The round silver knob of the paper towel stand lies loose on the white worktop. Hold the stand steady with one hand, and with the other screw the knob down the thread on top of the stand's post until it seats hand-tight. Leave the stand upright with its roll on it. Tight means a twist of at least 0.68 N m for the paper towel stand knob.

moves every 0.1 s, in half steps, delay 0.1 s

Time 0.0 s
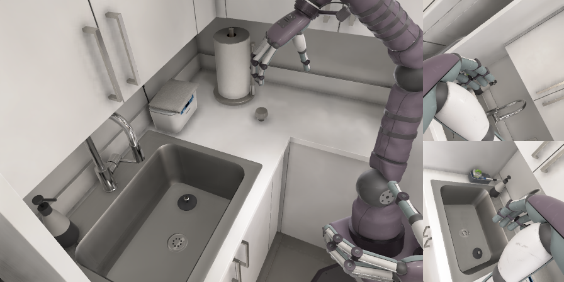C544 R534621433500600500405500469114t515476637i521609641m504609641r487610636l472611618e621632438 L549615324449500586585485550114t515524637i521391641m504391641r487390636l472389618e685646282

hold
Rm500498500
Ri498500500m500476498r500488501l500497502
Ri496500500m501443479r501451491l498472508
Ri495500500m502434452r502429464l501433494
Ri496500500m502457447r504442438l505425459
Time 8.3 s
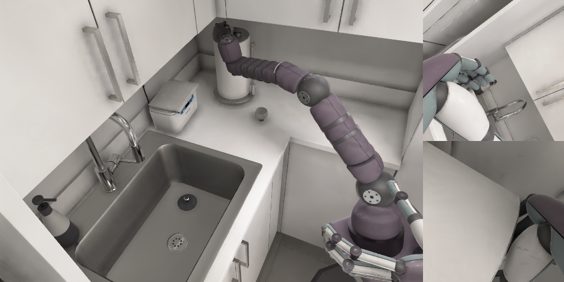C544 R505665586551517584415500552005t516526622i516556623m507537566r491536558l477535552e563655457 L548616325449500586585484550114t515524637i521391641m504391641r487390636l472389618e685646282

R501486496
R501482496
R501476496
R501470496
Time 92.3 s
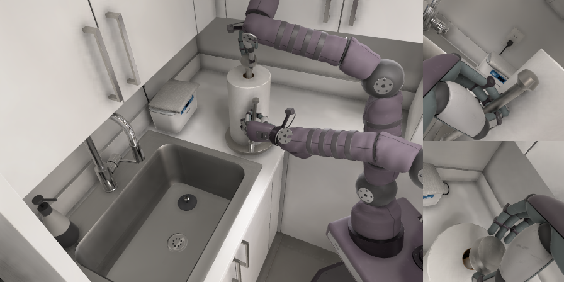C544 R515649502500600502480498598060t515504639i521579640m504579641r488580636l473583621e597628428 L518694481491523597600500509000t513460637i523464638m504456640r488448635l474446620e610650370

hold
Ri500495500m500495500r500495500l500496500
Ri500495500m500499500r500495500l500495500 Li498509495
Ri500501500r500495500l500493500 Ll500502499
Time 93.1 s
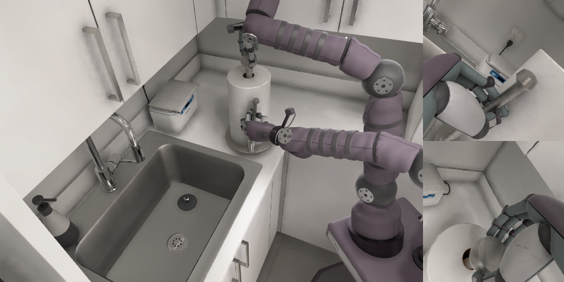C544 R516649502500600502480498598053t515506640i521574640m504575640r488570636l473572620e597628428 L519693481491523597600500509000t513459637i522465638m504455641r488449635l474445620e610650370

R503506500t501531495i499481496m500487497r500497500l500497500 Lt506478491i497508495
R502510501
R502516501r500497500
Lm501510495
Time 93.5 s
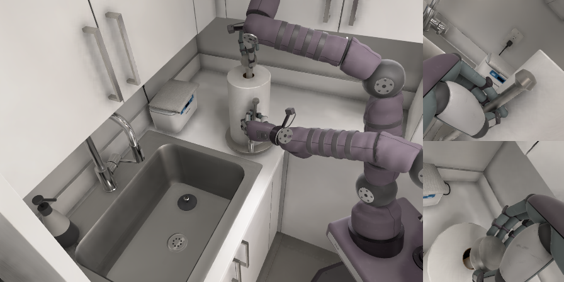C544 R516649501500600502479498598052t515507640i521573641m503574641r488567636l473570620e597628428 L519693481491523597600500509000t512458637i521464638m503455641r488449635l474445620e610650370

R502516501
hold
hold
R502516501498516499500
R502516501498532499500
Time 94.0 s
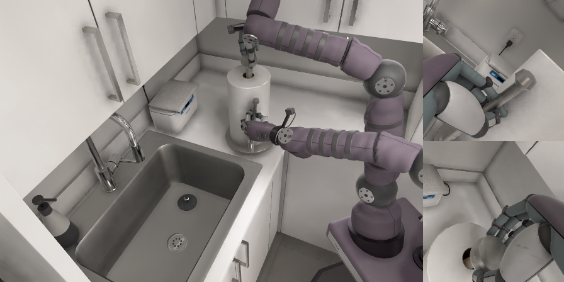C544 R516650501499600503480497598052t515507640i521573640m503574641r488567636l473569620e597628428 L519693481491523597600500509000t512458637i521464638m503455641r488449635l474444620e610650371

R502518501498546499500
R503516500498550499500r500496499
R504510498500554500500
R505498497500552500500i499485496r501494498
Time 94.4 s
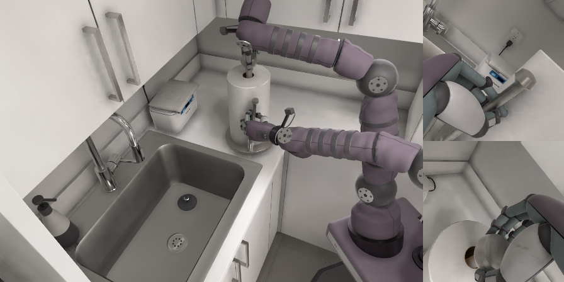C544 R515652502500600502501498600047t512510640i522570640m504573641r487567636l473569620e594629431 L518693482491523597600500509000t512458637i521464638m502455641r488449635l474444620e610651370

R505498497500538500500t506527495
Rt509527495
hold
R502496494499506502500t512527495
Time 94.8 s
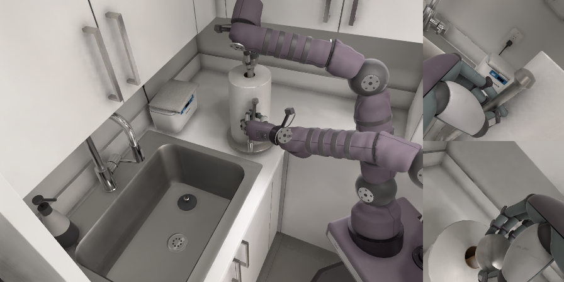C544 R516652502501600502519498598046t509511639i522569640m504573641r488569636l473569620e590631434 L518693482492523597600500509000t512457637i521463638m502455641r488449635l474444620e610650370

R499496494
hold
R501498498500500500500 Li497508496
R501498498
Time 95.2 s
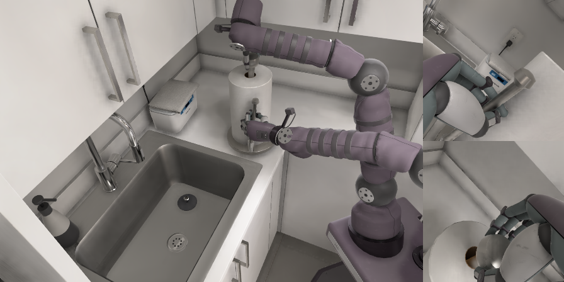C544 R516652502501600502521498598044t515512639i522568640m504573641r487568636l473569620e590631435 L519693481492523597600500509000t512458637i521464638m502455641r488449635l474444620e610650370

hold
Li501507497l500503499
Li502506497
Rt502517498i498492498m501492498r500496499 Li501507496
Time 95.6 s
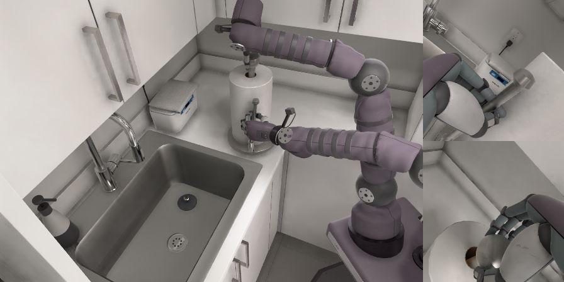C544 R517652503501600502520497598044t516512639i522568640m503573641r487568636l473569620e590631434 L519693481491523597600500509000t510458637i519463639m502454642r488449635l474444620e610650370

Rt500504500i500498500m500498500r500499500 Li499508495l499503499
Rt500498500i500501500m500502500r500502500l500502500
Rt500497500i501504500m500504500r501504500l500504500 Li497508496l500503499
Rt500494500i500508500m500506500r501509500l500509500 Lt504480491i495508496
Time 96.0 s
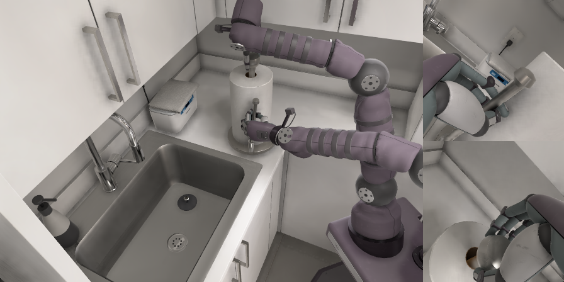C544 R516652503501600502521498598047t516510640i522570640m503574641r487570636l473570620e590631434 L519694482491523597600500509000t514456637i523465637m503456641r488449635l473444620e610650371

Rt500487500i500516500m500513499r501517499l500516501 Lm502509495
Rt500490500i499512500m500509499r500516499l500515500
Rr500508499 Lr500501500l501502499
R503498497t499500500r500501500 Lt504480491l502502499
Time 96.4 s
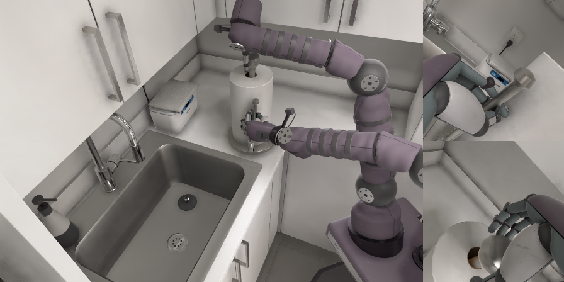C544 R516652502501600502521498598072t516498640i521585640m504586640r488588636l473587621e590631435 L518694482491523597600500509000t514456637i523465638m503456641r488450635l473444620e610650371

Rr500498500
R503498497501498498500t500494500i500507500m500506500r500505500l500506500 Lr500502500l501501500
R498496496502496494500t500494500r500505500
R497494495506492487500i500505500
R495492493507484475500 Lr500502499
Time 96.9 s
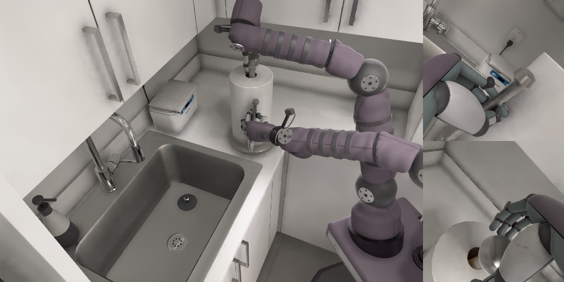C544 R516652502502600502520497598082t515494640i521590640m504591640r488591636l473594621e590631435 L518694481491523597600500509000t514456637i523465638m504456641r488450635l475444620e610650370

R495492493511478468500
R495490496512474463500 Ll500502499
R494488495512472460500
R494484495513472459500
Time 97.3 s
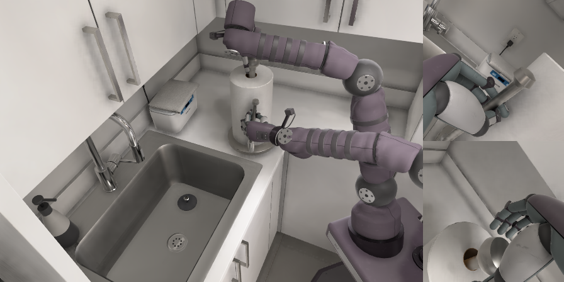C544 R516651502516598508509490599084t515493640i521591640m504592640r488592636l473595621e587632437 L518694481491523597600500509000t514456637i522465638m504456641r488451635l475444620e610650370

R493484496513472459500 Ll500501500
R491482495513472459500
R489482494513470459500 Li496507496
R486482491513470459500 Lr501502499
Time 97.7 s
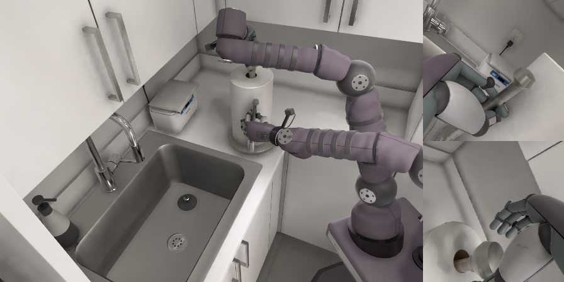C544 R515649502535592519491483598084t515493640i521591640m504592640r488592636l473595621e584634439 L518694481491523597600500509000t514456637i522466637m504456641r488451635l475444620e610650370

R486482489513472459500 Li497506497
R483484486513472459500 Li499504498
R483486483513472459500 Lr500501500
R482488480513472459500 Li498505497
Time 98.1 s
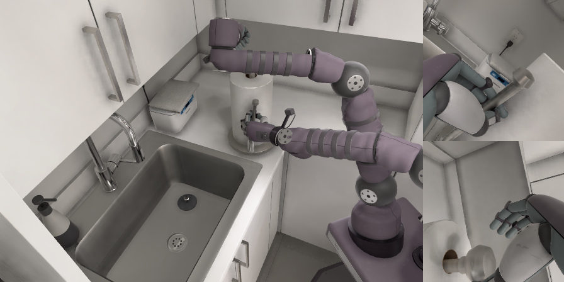C544 R513646501551580531472481594084t515493640i521591640m504592640r488592636l473595621e581636441 L518693481491523597600500509000t513456637i521465638m503455641r489452634l475443620e610650370

R482492478513472459500
R483494476513472462500
R485498477513470462500
R488500477512470460500 Li498505498
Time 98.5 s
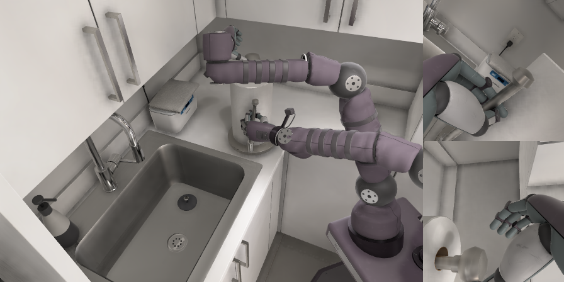C544 R511644499561565545454483587084t515493640i521591640m504592640r488592636l473595621e580636441 L518693481491523597600500509000t513455636i521464638m503455641r488452635l475443620e610650370

R489506478513472459500
R489510478513472459500
R491514480512472460500 Li499504498
R497514482512474463500
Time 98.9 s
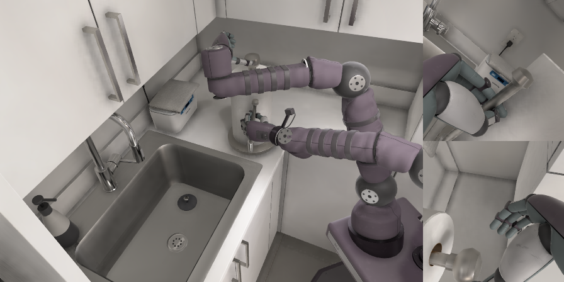C544 R508643497565547559438489577084t515493640i521591640m504592640r488592636l473595621e582635439 L518693481491523597600500509000t512455636i519464638m503455642r488452635l475443620e610650370

R499512486510478469500
R502512488507482475500 Li500504498
R502508491505486481500 Ll500503499
hold
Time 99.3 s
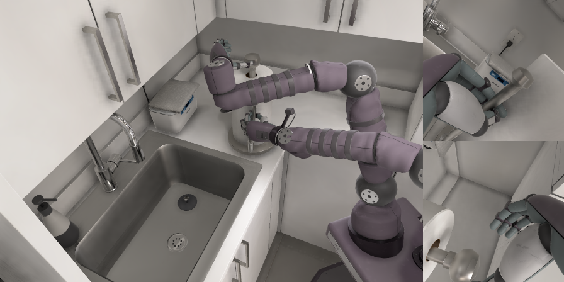C544 R507645495564532570427497568084t515493640i521591640m504592640r488592636l473595621e585633437 L518693481491523597600500509000t512455636i520464638m503455642r488452635l475443620e610650370

R504500495502496494500 Li499505498
hold
Lr500502499
Li498505497
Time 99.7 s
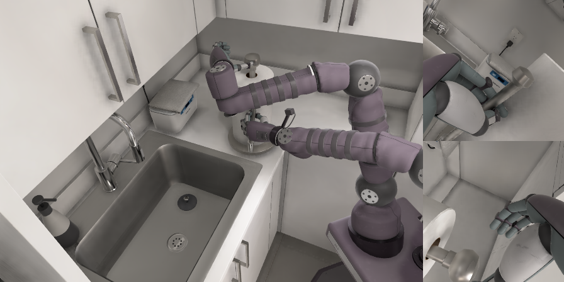C544 R507645494563527573424500565084t515493640i521591640m504592640r488592636l473595621e586632436 L518693481491523597600500509000t513455636i521464638m503455641r488452635l474443620e610650370

hold
Rt502500500i500501500
Rt525511502i501515499m500507502r500502501 Li499504498
Rt556545493i502530495m500529503r499517501l499505499
Rt564578472i504549483m500553495r497538496l495515496 Ll499502499
Rt534595451i504545477m501561480r496552485l491528487
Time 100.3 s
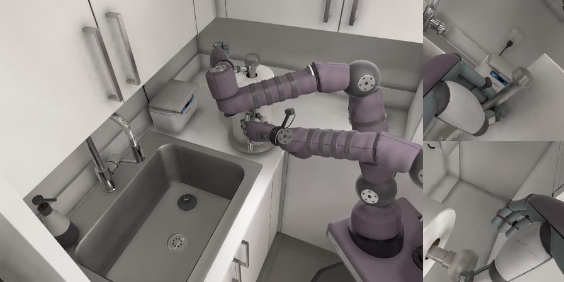C544 R507645494563527573424500565084t544507641i522608639m503603643r487597637l473596620e586632436 L518693481491523597600500509000t513455636i521464638m503455642r488452635l474443620e610650370

R503498500t494581451m501539481r496543480l489529482
Rt478548469i501512490m501518487r497525484l492520486
Rt483518489i501507493m500508493l495511490 Lt504482491i500503499l501502500
Rt492505498i500491506m500498501r500500499l498506495
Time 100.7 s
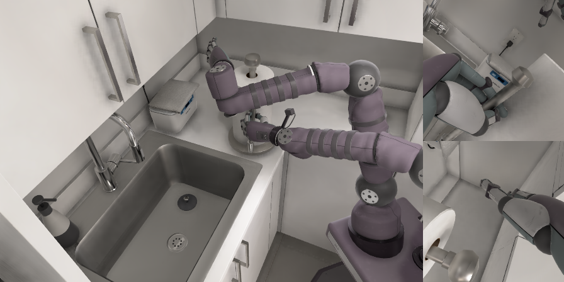C544 R507645494563527573424500565031t572612585i526653616m504663624r483654618l461629603e586632436 L518693481491523597600500509000t513455636i521464638m503455642r488452635l473442619e610650370

Rt501499501i498460516m500470515r502482511l500497502 Lt503483491r500502499
Rt505495504i496438509m500438515r504453516l505473514 Ll500503499
Rt506493505i497448497m500434502r504440505l508448511 Lt502484491i500503499
Rt503495504i499467489m500454490r503446493l507448498 Lt501484491m501509495
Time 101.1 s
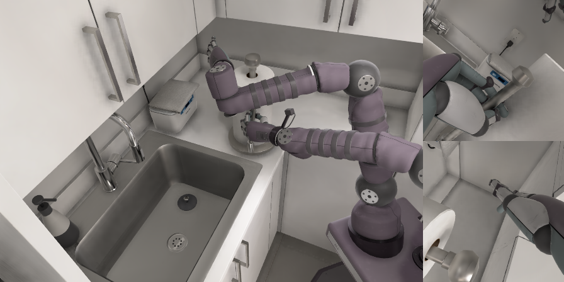C544 R507646495563527573424500565000t567614585i524613630m504631638r484633629l461624606e586632436 L518694481491523597600500509000t514454636i522465637m503455641r488452634l474442620e610650370

Rt502497502r501472492l504468492
Rm500493495r500489496l502488495 Lt501484491
Rr500496498l501494497 Li500502500
R507498501 Li500503499
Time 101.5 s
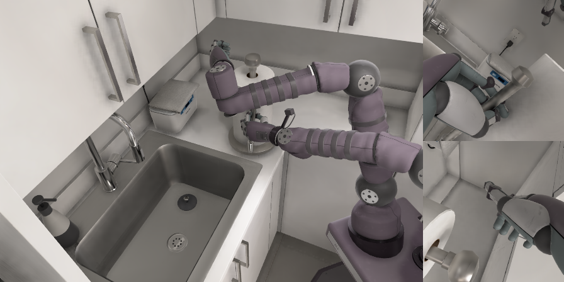C544 R507645494563527573424500565000t571609589i523580619m504585627r487580623l468572605e586632436 L518694481491523597600500509000t514455635i522466637m503456641r488453634l474443619e610650370

R516502508 Lt502483492i499503499
R529506518 Lt503483492
R546510530 Lm501509495
R555514537500498500500 Lt504482492i498503498
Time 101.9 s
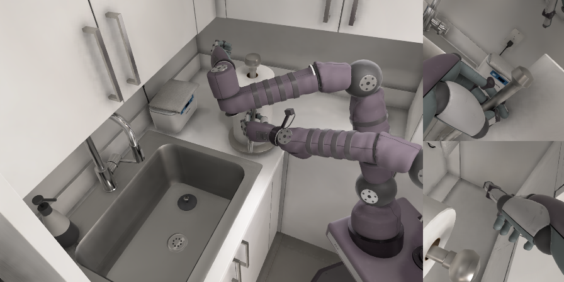C544 R509646496563527573424500565000t572609589i523580619m504584626r487578621l469568603e588632435 L518694481491523597600500509000t514455635i522466637m503456641r488453634l474443619e610650370

R561518542
R561522545e547480456 Lt504482493m502508496
R561526545
R561528539 Lt505483493r500502499
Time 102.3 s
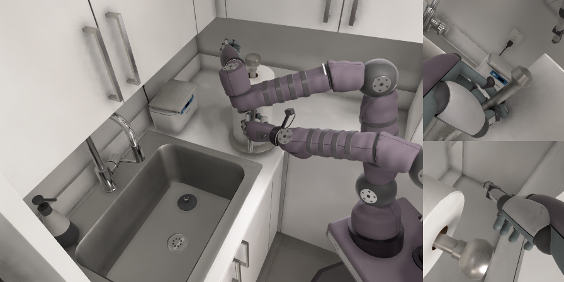C544 R517649502562527573424500565000t572609589i523580619m504584626r487578621l469568603e595629430 L518693481491523597600500509000t514454635i522466636m503458640r488453634l474443619e610650370

R559524532 Li497504499
R555518522
R547512515
R535508508 Li499503499
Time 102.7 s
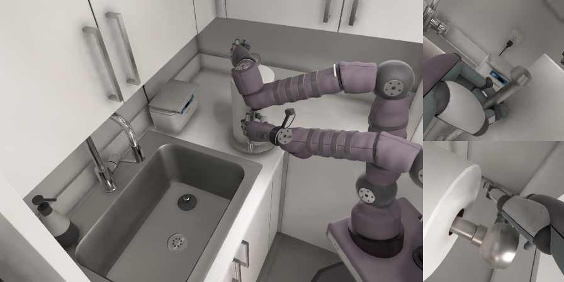C544 R526653508562527573424500565000t572609589i523580619m504584626r487578621l469568603e601627424 L518693481491523597600500509000t513453635i520465637m503457641r488453634l474442619e610650370

R522504505 Lt507484493i499502499
R512502502
Li499503499
Ri499484491m500482490r501483490l502487491
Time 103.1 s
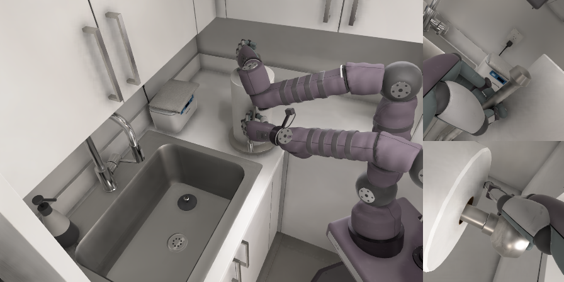C544 R530654509562527573424500565000t572609589i523580619m504584626r487578621l469568603e604626421 L518693481491523597600500509000t512452635i520465637m503456641r488453634l473441620e610650371

hold
Ri499485490m501483489r501485489l502488491
Ri499500500m501486487r501488487l501490489
Ri500501501m500488487r500489487l501492489 Lt508484493
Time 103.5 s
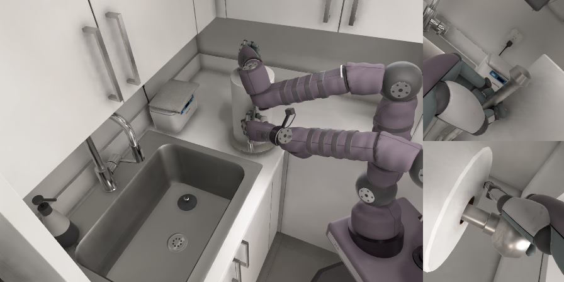C544 R530654509562527573424500565000t572609589i522566611m505566616r488561610l471555594e604626421 L518693481491523597600501509000t513452635i520465638m502456641r488453634l473441620e610650371

Rm500500501r500490487l501493489
Rr500493486l500495489
Rm500503503r500493486l500495488
Rr500500501l500496488 Lt508484492l500504499
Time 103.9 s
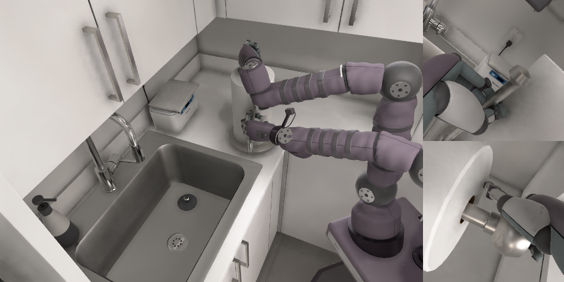C544 R531654510563528573424500565000t572609589i522567612m505561613r489548592l472545579e604626421 L519693482491523597600501509000t513451635i520465638m502456641r488453634l473441620e610650371

Rl500496488
Ri500497498m500498498r500500499l500499497
Rt499501500i500496497m500497497r500500499
Rt497502499i500496497r500499498l500500501 Lt509484492
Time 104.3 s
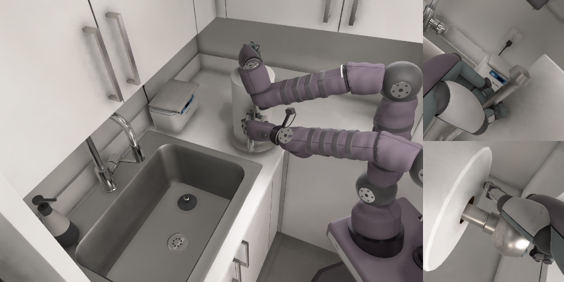C544 R531654510563528573424500565000t572609589i522567613m505562614r489546591l472540565e604626421 L519693482491523597600501509000t513451635i520464638m502456641r488453634l473441620e610650371

Rt496502499i500495496m500496496r500499498l501500500
Ri500495496m500496496
Rt496502499i500494496m500496495
Rt495502499i500495496m500496495r500499498l499500499
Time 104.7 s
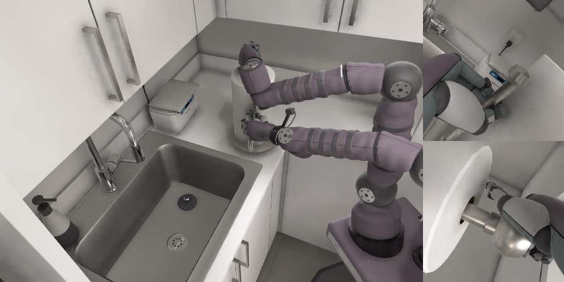C544 R531654510563528573424500565000t568611588i522564610m505559611r489545587l473540566e604626421 L519693481491523597600501509000t513451635i520465638m502456641r488453634l473441620e610650371

Rt494502499r500499498
Rr500499498
Rt497501500m500497497r500499498l500500499
Rt498501500r500499498
Rt500501500i499497498r500499498
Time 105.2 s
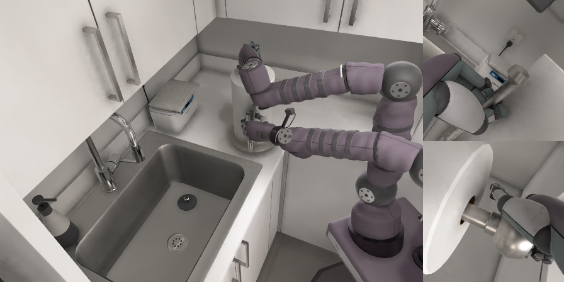C544 R531654510563528573424500565000t561613587i522561608m504556608r489543584l472540565e604626421 L518693481491523597600500509000t513451635i520465638m502456641r488453634l473441620e610650371

Rt501500500r500499498l500500499 Lt510484492
R498498493500500500500i500497498m501497497r500499498
R501498493500506500500r500499498 Ll500505499
R502500494500514500500t499500500r500499498l500500499
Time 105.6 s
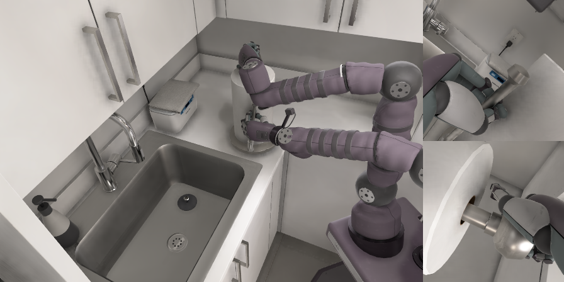C544 R531654510563528572425500566000t561614587i522560608m505555608r489542581l472540564e604626421 L518693481491523597600500509000t513451635i520465638m502456641r488453634l473441620e610650371

R504500493500520500500t500499500i500497498r500499498
R503500490501526498500t502499500r500500498
R503500487501528498500t505498501r500500498l500500499
R501500486501528498500t507497502i500497498r500500498
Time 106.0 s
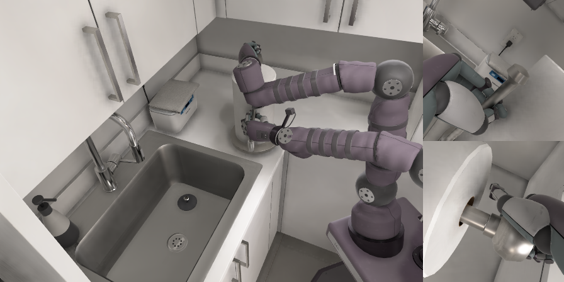C544 R532654509571528565433500574000t563613587i522559607m505555608r489541579l472540563e600627425 L519693481491523597600501509000t513451635i520465638m502456641r488453634l473442620e610650371

R501500486501526498500t508497502
R500500487501520498500r500500498l500500499 Ll501505498
Rt502499500i499497498r500500498
R498500490501506498500r500500498
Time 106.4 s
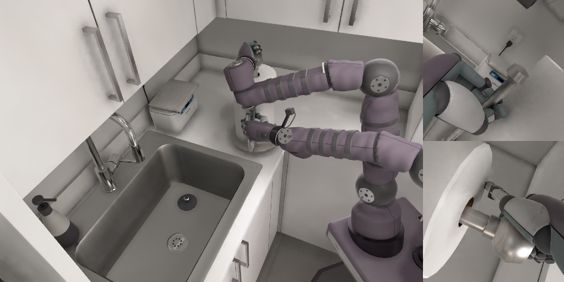C544 R533654508579528554443500582000t571610589i522558607m505555607r488541577l472540562e595629430 L518693481491523597600501509000t513451635i520465638m502456641r488454634l473442620e610650371

Rr500500498l500500499 Lt511484492l501504499
Ri500497498r500500498
R498502493m500497497r500500498
Rr500500498l500500499
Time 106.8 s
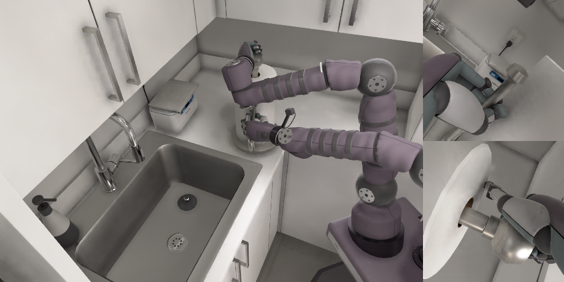C544 R533654507580528553445500584000t571609589i521557607m505555607r488541575l472540561e593629432 L518693481491523597600500509000t513451635i520465638m502456641r488454634l473442620e610650371

R501498498500500500500i500497497r500500498
Rr500500498
R500498497r500500498l500500499 Lr500501500
Rr500500498
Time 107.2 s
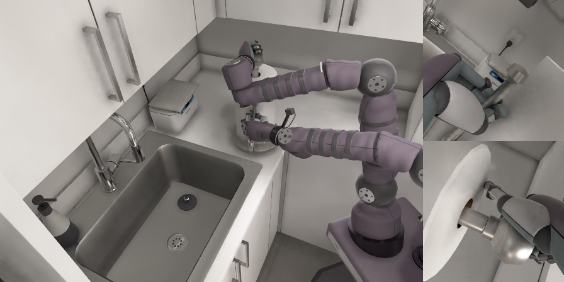C544 R534654508580529552446500584000t571609589i521556606m505554606r488541574l472540560e593629432 L518693481491523597600500509000t513451635i520465638m502456641r488454634l473442620e610650371

Rr500500498 Ll500505499
R501498498500500500500m500498497r500500498l500500499 Lr500502499
Rr500500498 Lt511484491i500503499
Ri500497497r500500498
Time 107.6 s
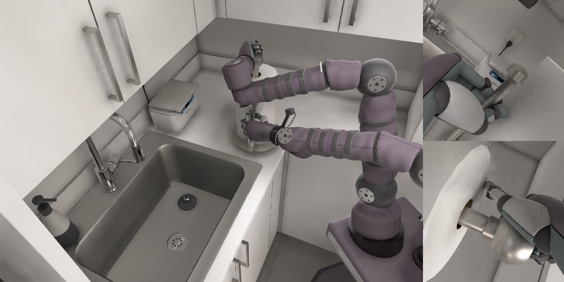C544 R534654508581529552446500584000t571609589i521556606m506554606r488541572l472540559e593629432 L518693481491523597600500509000t513451635i520465638m503456641r488454634l473442620e610650371

Rm499498497r500500498l500500499 Lt510484490i500503499
Rr500500498 Lt508485491i500504499
Rm500498497r500500498 Li500505499
Ri500499499m500499500r500500502l500499502 Li499506497
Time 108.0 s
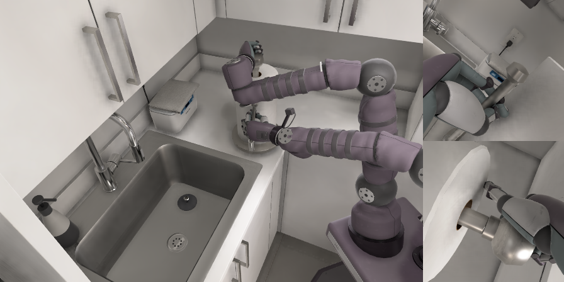C544 R534654508581529551446500584000t571609589i521555605m505553605r488541570l472540558e593629432 L518694481491523597600501509000t515450633i522465638m504460639r488454634l473442620e610650371

Ri500505505m500508509r501504522l501500517 Lt506486493i496508495l501505498
R498498493i501519512m500517515r500523543l499513537
Rm500523516r499531542l497527539 Lt507487494i496507496
Ri501514506r497531526l496526525 Lt508489496i500507496r500500501l498501500
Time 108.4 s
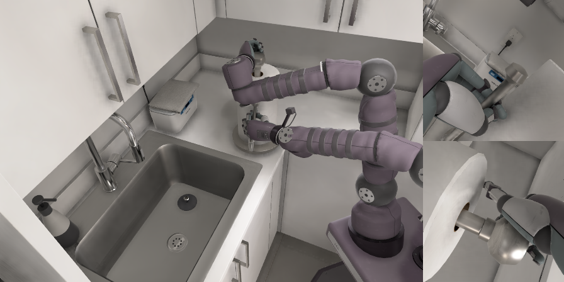C544 R534654508581529551446500584000t572609589i522567615m505565618r488552605l472545587e593629432 L519693482491523597600501509000t512449633i518466637m503461639r488455634l473442619e610650371

Ri500510503m500514506r500514508 Ll497501500
Ri500506502r500508503l499506502 Lt510489496i501507496
Ri500503500m500505502 Lr500501500
R494496495500498500500 Ll500503500
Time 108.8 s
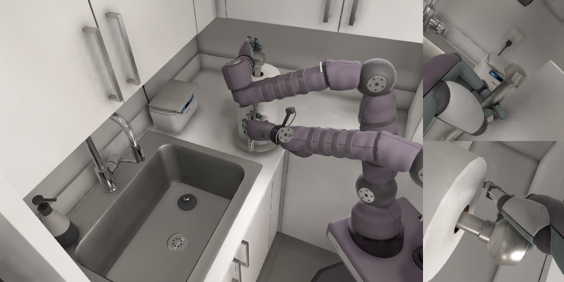C544 R534654508581529552446500584000t572609589i522580619m505583626r488576620l469567603e593629432 L519693482491523597600500509000t512449633i518466637m503460640r488454635l470441620e610650371

R476494491500496500500 Lr500502500
R457490486497494503500 Ll501503499
R444484483492492506500 Ll501504499
R438476481484490513500 Lr501502499
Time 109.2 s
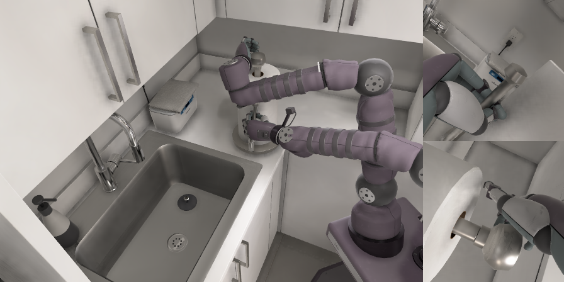C544 R530653507579530553444500583000t572609589i522580619m505583626r488578621l468568603e592630433 L519693482491523597600500509000t512449633i518466637m503460640r488456635l470441620e610650371

R438468475476486519500 Lt509490496
R446462471470484527500
R460462470465480531500 Lt510489496r499497502l502505498
R473464473463480532500 Ll503505498
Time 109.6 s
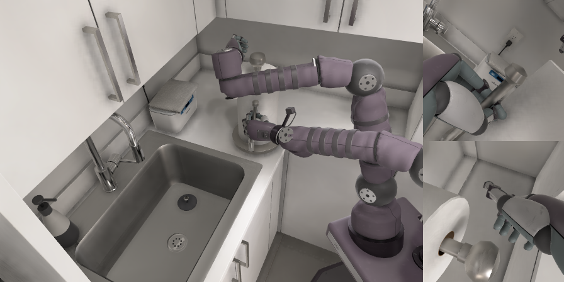C544 R520650504572544554438504579000t572609589i522580619m505583626r488578621l468568603e588632436 L519693482491523597600500509000t512449633i518466637m503460640r488457634l470441620e610650371

R483464476465480533500 Lt509490497r500501500l501504499
R492466481465480533500 Ll500503499
R502468488465480533500
R509472492463480532500 Li500508495r500502499
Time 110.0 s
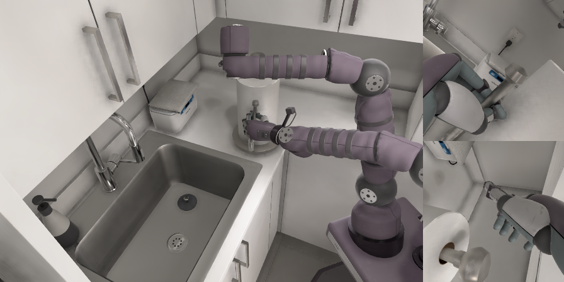C544 R516646500557566550429508570000t572609589i522580619m505583626r488578621l468568603e591630433 L519693482491523597600500509000t512448633i518466637m503460640r488457635l471441620e610650371

R515474497463480532500 Lt510490496r499499501l502505499
R518478500462480534500
R522478502464480535500
R523480503464480535500 Lr500501500
